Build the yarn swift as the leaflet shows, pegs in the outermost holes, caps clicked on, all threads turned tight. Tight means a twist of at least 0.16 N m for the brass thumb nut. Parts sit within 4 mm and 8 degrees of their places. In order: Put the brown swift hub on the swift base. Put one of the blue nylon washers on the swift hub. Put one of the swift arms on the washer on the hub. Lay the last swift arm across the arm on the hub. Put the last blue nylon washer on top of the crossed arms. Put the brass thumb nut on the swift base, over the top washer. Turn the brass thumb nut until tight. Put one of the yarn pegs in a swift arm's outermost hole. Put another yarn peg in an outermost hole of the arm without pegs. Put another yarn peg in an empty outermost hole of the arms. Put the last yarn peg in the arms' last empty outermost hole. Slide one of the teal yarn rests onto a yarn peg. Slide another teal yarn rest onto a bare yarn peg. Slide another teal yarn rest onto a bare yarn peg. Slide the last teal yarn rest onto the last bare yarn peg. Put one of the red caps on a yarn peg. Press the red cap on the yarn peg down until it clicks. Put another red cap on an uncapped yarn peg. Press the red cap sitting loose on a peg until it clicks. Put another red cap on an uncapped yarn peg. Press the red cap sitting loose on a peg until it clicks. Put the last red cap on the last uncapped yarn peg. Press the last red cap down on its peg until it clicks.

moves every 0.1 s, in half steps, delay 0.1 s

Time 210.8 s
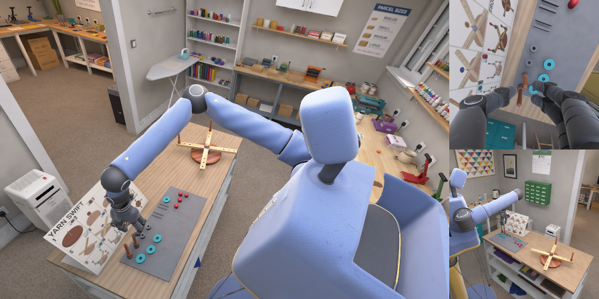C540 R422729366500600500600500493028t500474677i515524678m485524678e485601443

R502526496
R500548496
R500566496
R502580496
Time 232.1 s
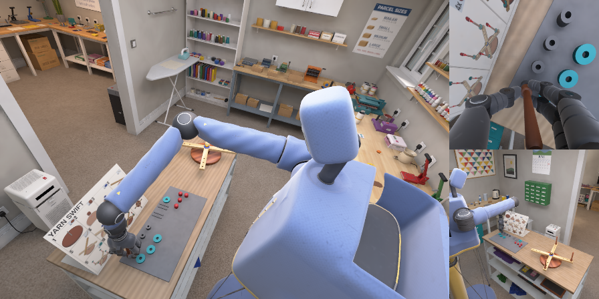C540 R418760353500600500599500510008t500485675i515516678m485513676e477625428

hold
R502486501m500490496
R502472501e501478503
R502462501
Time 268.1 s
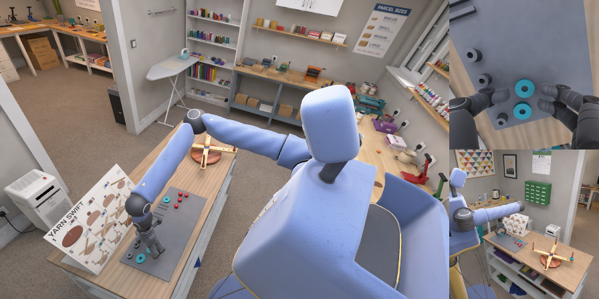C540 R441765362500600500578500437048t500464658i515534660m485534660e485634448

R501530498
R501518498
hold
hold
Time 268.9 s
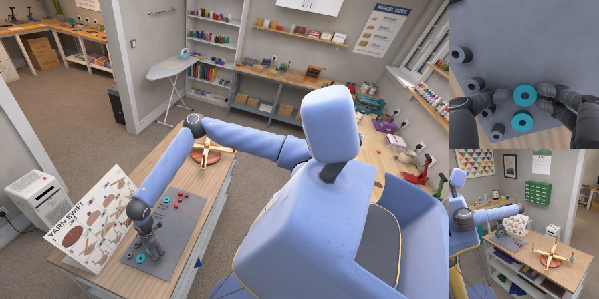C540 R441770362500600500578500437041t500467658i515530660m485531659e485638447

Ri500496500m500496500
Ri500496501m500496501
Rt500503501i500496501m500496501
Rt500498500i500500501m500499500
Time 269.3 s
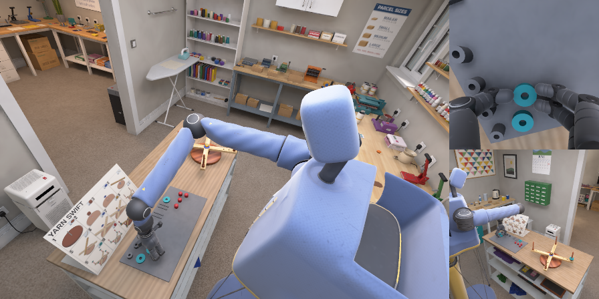C540 R441770362500600500578500437033t500471659i515527660m485527660e485637447

Rt500500499i500499499
Rt500502498i500498499m500498499
Rt500504498i500497499m500497499
hold
Rt500504499i500496499m500496499
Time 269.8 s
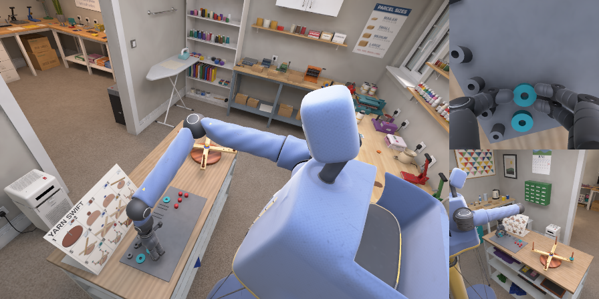C540 R441770362500600500578500437033t500472658i515526660m485526660e485638447

hold
Rt500504499i500496499
hold
Ri500495499m500496499
R501498498
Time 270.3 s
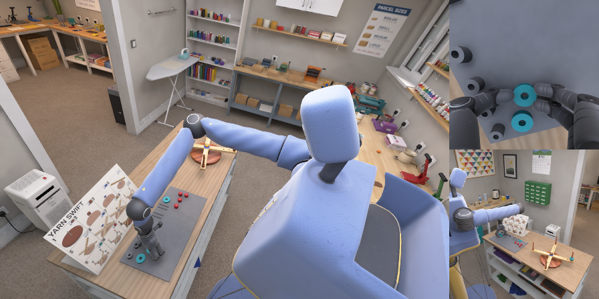C540 R441770362500600500578500437032t500472658i515526660m485526660e485638447

R501492498
R501486498
R503480499
R502478501
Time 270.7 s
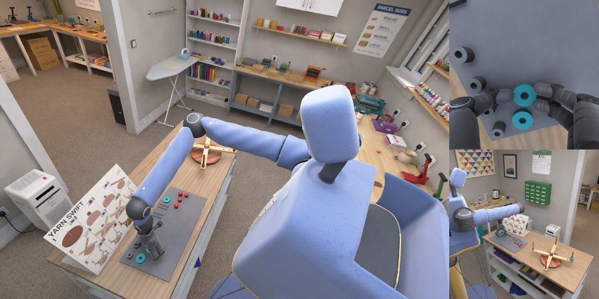C540 R441769362500600500577500437031t500472658i515526660m485526660e485637448

R501470509
R502460522
R502452548
R502450572
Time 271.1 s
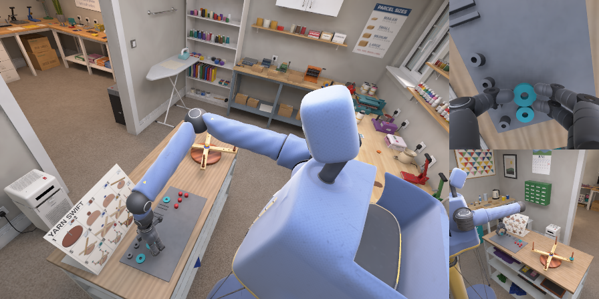C540 R441760368500600500578500437031t500472658i515526660m485526660e488630454

R503454592
R503462601e547456569
R503468603
R503470603
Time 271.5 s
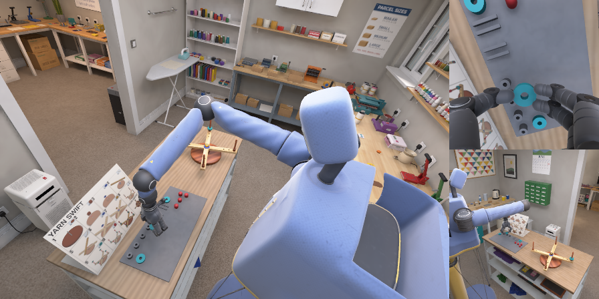C540 R441752390500600500578500437031t500472658i515526660m485525660e498621469

R501472602
R503476603
R503476603
R503476603e551474549
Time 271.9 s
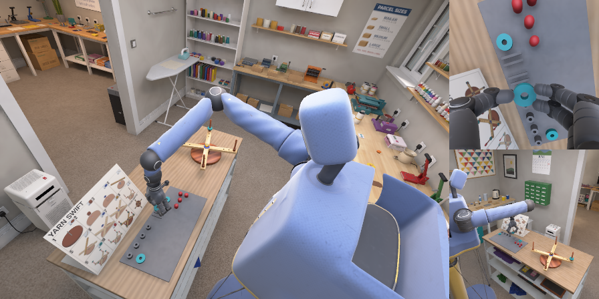C540 R441747410500600500578500437031t500472658i515526660m485525660e507617480

R502474605
R500474604
R503478601
R503474601
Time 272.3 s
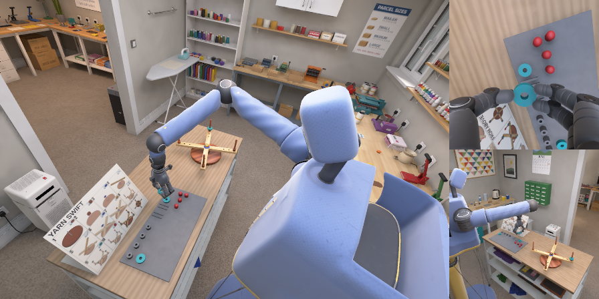C540 R441741437500600499578500437031t500472658i515526660m485525660e521611493

R503472603e545480532
R501474602e539478525
R501474602
R503474603
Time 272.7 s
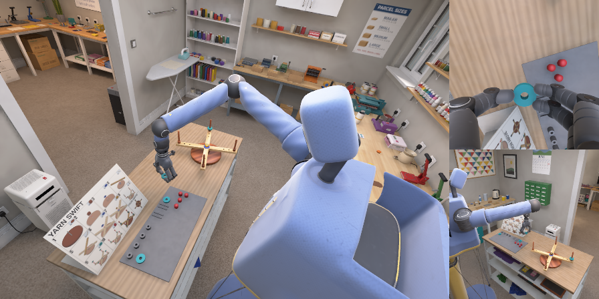C540 R441736460500600499578499437031t500472658i515526660m485525660e531606500

R502474600
R503476603
R503474603e523486512
R503472603
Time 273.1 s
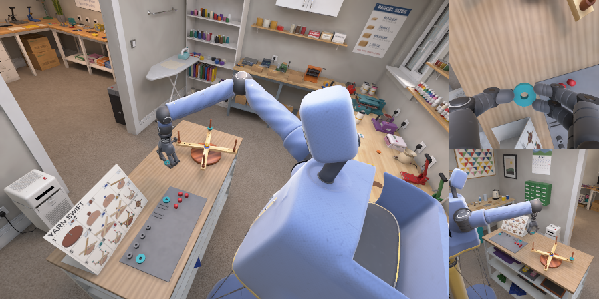C540 R441731484500600499578499437031t500472658i515526660m485525660e539602505

R501472602
R503476603
R503474603
R503472601
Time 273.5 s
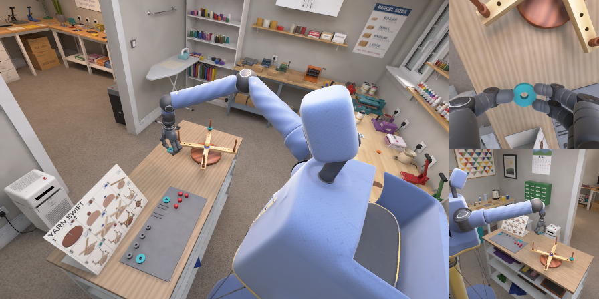C540 R441726507500600499578499437031t500472658i515526660m485525660e543600507

R502474600e493496495
R501476596
R502476590
R503480581
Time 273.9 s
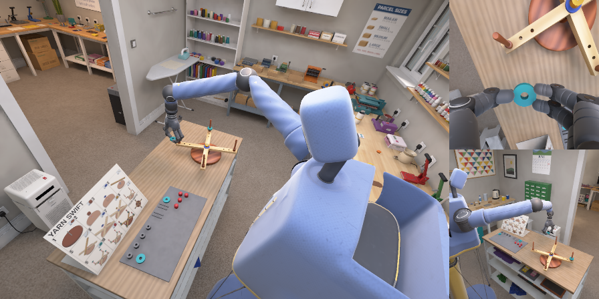C540 R441721529500600499578499437031t500472658i515526660m485525660e543599506

R503486571503500499500
R501492559
R500496541
R502500527
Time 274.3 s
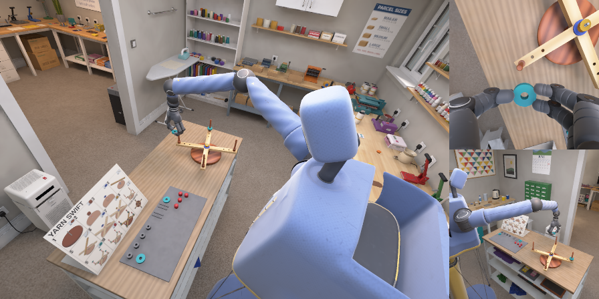C540 R441719542500600499578499437031t500472658i515526660m485525660e540600505

R501502513
R501504503t500504500i500495497
hold
hold
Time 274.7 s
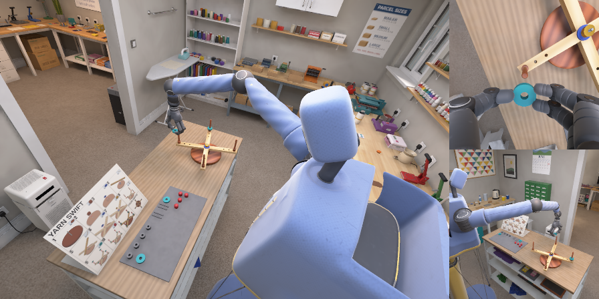C540 R441720546500600500578500437032t500471659i515525660m485525660e539602504

hold
hold
R500496496
R500496494
hold
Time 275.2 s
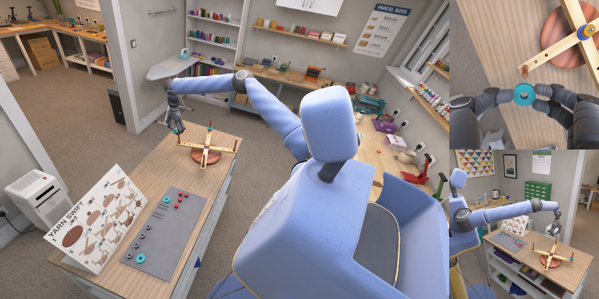C540 R441720545500600500578500437032t500471659i515525660m485525660e539602504

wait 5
R503496499
R506498502
R510502508
R515506515
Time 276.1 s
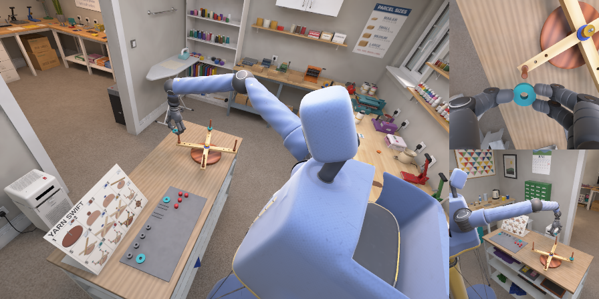C540 R442720546500600500578500437032t500471659i515525660m485525660e539602504

R518508518
R517508516
R511504511
R507500505
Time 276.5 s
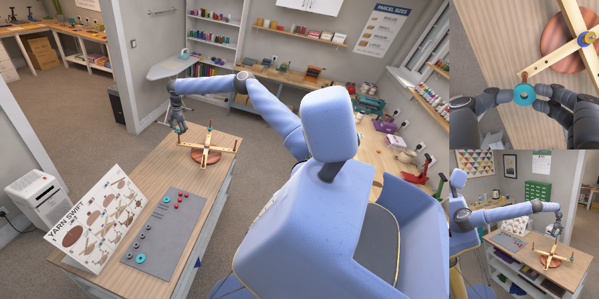C540 R445723550500600500578500437032t500471659i515525660m485525660e541603506

R504500500
R503502497
R502506496
R502508496
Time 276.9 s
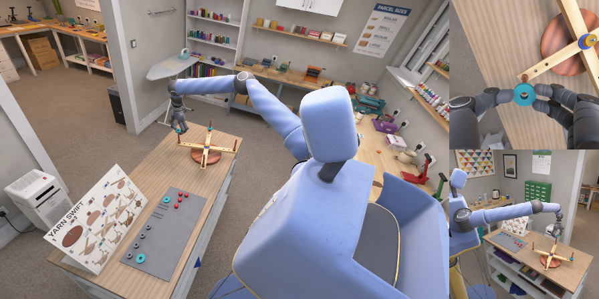C540 R446724551500600500578500437032t500471659i515525660m485525660e541604506

R502510496
R502508496
R502508496
R502506496
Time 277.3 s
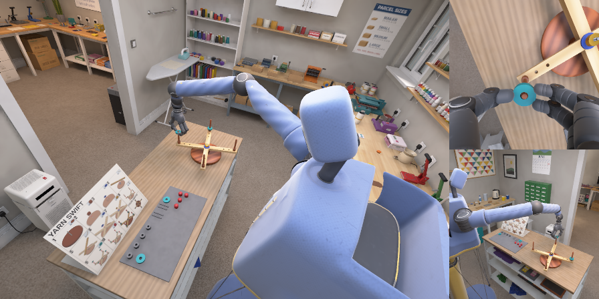C540 R446727551500600500578500437032t500471659i515525660m485525660e541605506

R502502496
hold
hold
R502508496
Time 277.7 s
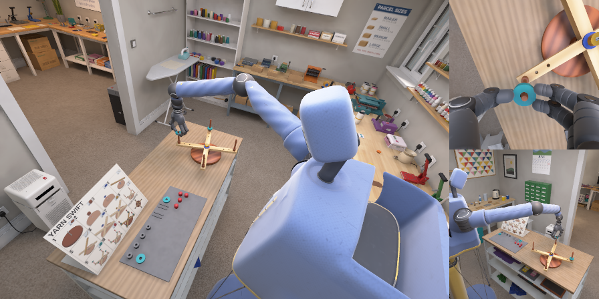C540 R446728551500600500578500437032t500471659i515525660m485525660e541606506

R502522496
R502536496
R502546496e487550499
R502550496t500505498i500496499e489554500
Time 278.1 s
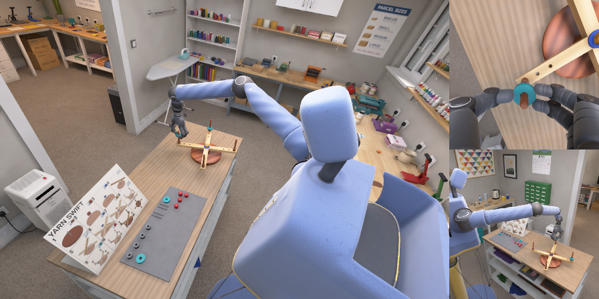C540 R446736551500600500578500437032t500471659i515525660m485525660e540612507

R503548497e489550500
R503538497
R502528496
R502518496
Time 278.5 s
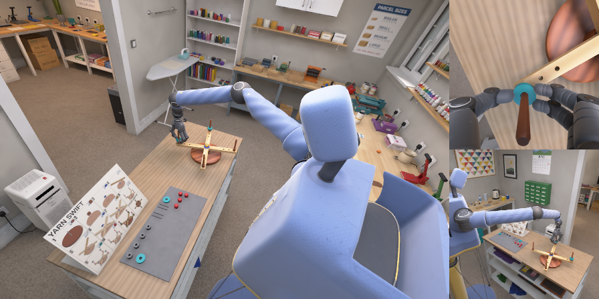C540 R446745551500600500578500437032t500472659i515526660m485525660e539619507

R502510496
R502502496
hold
hold
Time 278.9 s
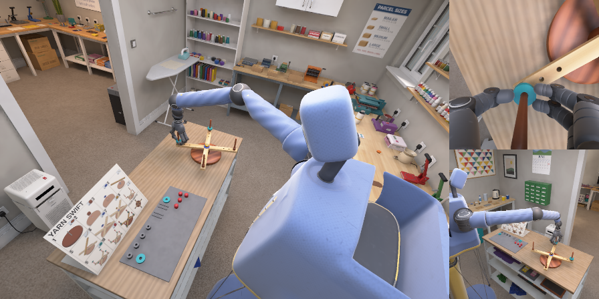C540 R446747551500600500578500437032t500472659i515526660m485525660e539620507

R502494496t500503499i500497499m500497499
R502492496t500501500i500499500m500499500
Rt500499500i500501500m500501500
Rt500498500i500502500m500502500
Rt500497500i500504500m500504500
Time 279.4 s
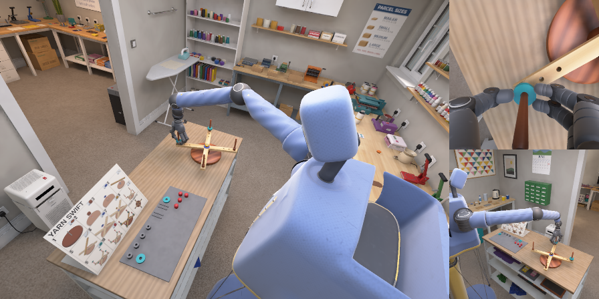C540 R446746551500600500578500437033t500471659i515526660m485526660e539620507

R502494496t500500499i500500499m500500499
R502480496t500496500i500504500m500504500
R499462497t500495500i500506500m500506500
R499436497
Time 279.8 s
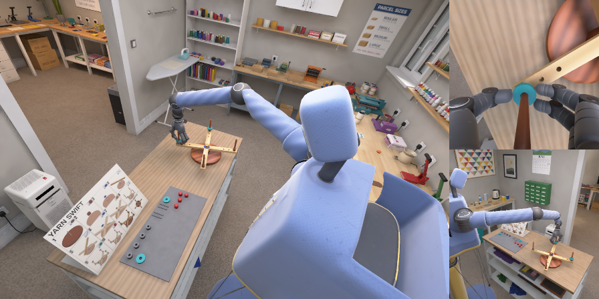C540 R446744551500600500578500437040t500468659i515529660m485529660e540617507

R500412496
R499400493i500501500
R496404488
R495422465500498500500
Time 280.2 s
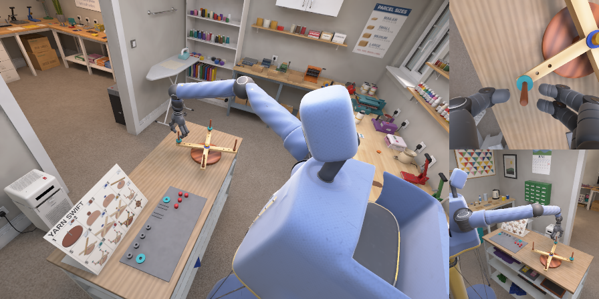C540 R446728551500600500578500437048t500464659i515534660m485534660e543609508

R493446439500494500500e502462494
R493470413501490498500e502470494
R491488397499486497500
R490502388498484499500
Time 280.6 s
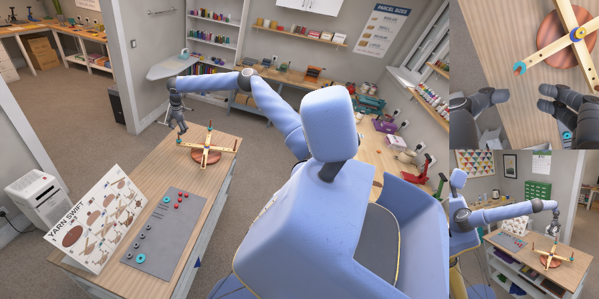C540 R445716539500600501580501440048t500464659i515534660m485534660e546599508

R490510388498482499500
R492514388498482499500
R491518390498482499500
R492518388498480499500
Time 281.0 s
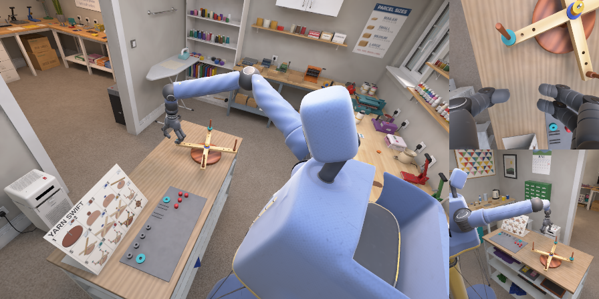C540 R443718515500600501587500451048t500464659i515534660m485534660e546597507

R491518390498480499500e475504487
R491518390499480502500
R491518390500480500500
R492518388498478499500
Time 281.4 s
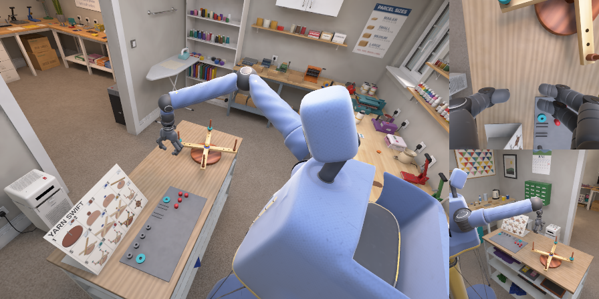C540 R441723492500600501594501465048t500464659i515534660m485534660e542597505

R490518388498478499500
R490516390498478499500
R490516390498478499500e455510473
R491518390497478501500e454508470
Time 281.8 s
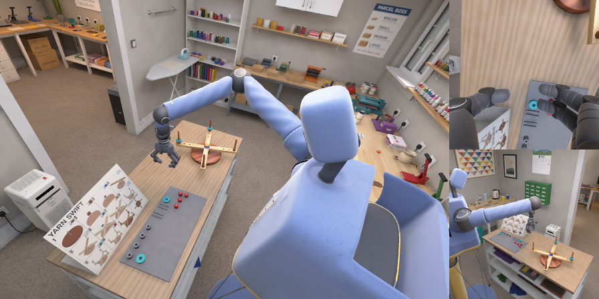C540 R439728465500600501599500483048t500464659i515534660m485534660e531599498

R493518391499478502500
R491518392500480500500
R491518390498480499500
R491518390498478499500
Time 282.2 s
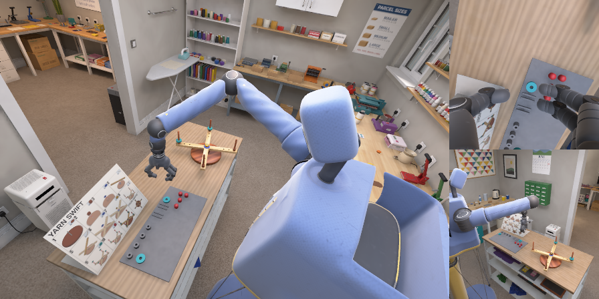C540 R438732444500600501600500497048t500464659i515534660m485534660e522601492

R492518388500478500500
R490518390500478500500e442514448
R491518390500478500500e444514446
R491518390500480500500e445518445
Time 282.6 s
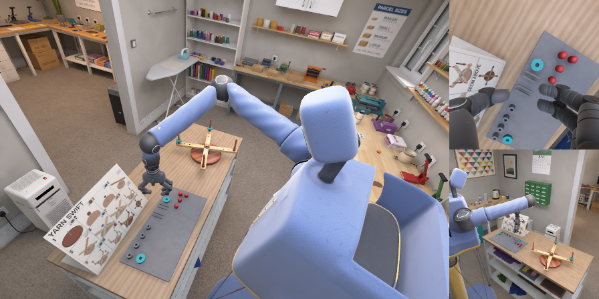C540 R436737417500600501599500516048t500464659i515534660m485534660e507604478

R491518390497480501500e448520444
R491518390497480501500
R491518390500480500500
R491518390500482500500
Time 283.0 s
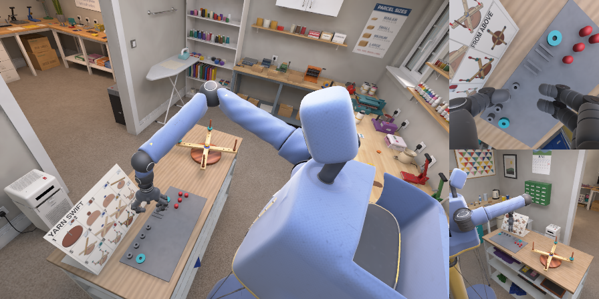C540 R435742394500600500595500531048t500464659i515534660m485534660e495608464

R490520388499482502500
R491522392499482502500
R493524397500484500500
R494528404500486500500e460522425
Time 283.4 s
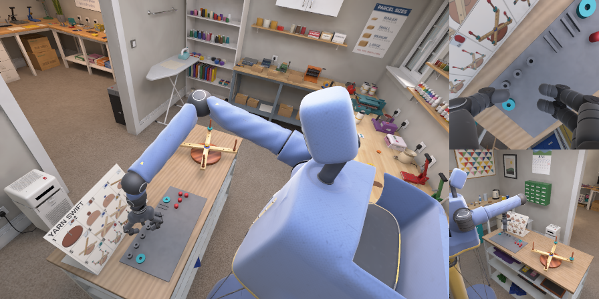C540 R433747370500600500590500544048t500464659i515534660m485534660e485613447

R494532415499488502500
R495532433499492502500
R497534451500496500500
R499532471
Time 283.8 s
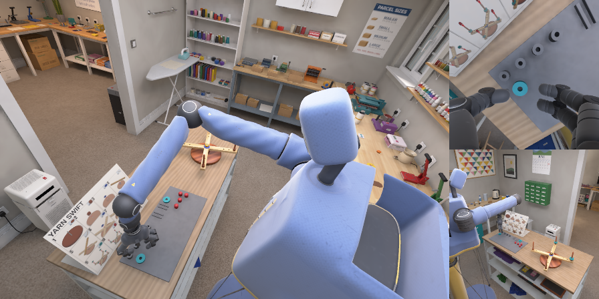C540 R432754353500600501586500551048t500464659i515534660m485534660e479619434

R502528486
R502518496
R503508499
R503502499
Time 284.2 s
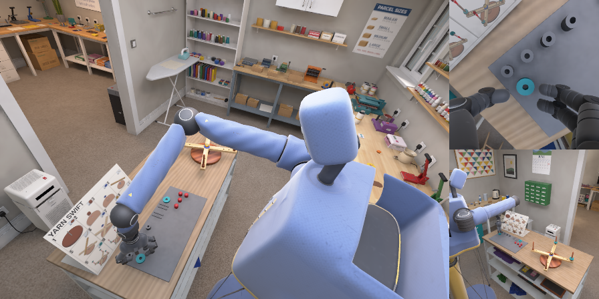C540 R431760351501600501586499551048t500464659i515534660m485534660e478622432

hold
hold
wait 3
R502498501
R504498502
